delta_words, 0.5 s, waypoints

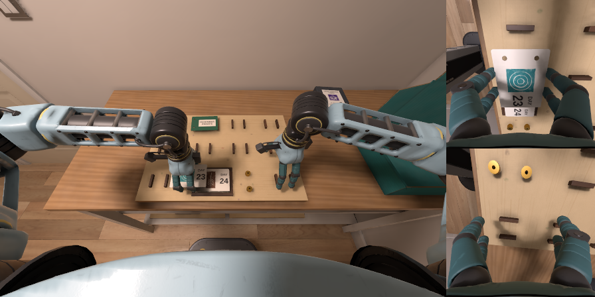R 174 449 237, 0 100 0, -14 0 99, 112, tips 19 -65 131, 19 65 131, -19 66 131, -19 -66 131. L -109 466 211, -1 100 0, -1 0 100, 72, tips 19 44 131, 19 -44 131, -19 -44 131, -19 45 132. Base. Head 0 56. Camera 534, 0 83 56, 100 0 0

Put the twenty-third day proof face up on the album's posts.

R right 1 tipaway 0t500499500i500500500m500500500r500500500 L right 90 down 8 tipaway 0 close 15t500492500i500513500m500511500r500488500 B500500500
